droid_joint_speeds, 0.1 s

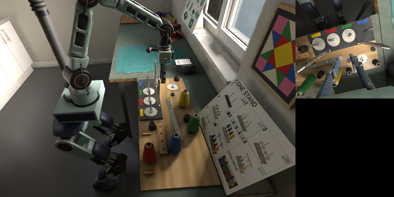R joints -38 20 -32 105 12 59 1, 469 93 165, -2 0 -100, 0 100 0, 40. Torso joints 276. Base. Camera 352 -696 727, 2 74 -67, 100 -6 -3

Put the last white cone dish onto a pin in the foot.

[-0.02, 0.59, -0.03, -0.52, 0.32, 0.01, -0.05, 0.71, -0.003, 0.000, 0.000, 0.00]
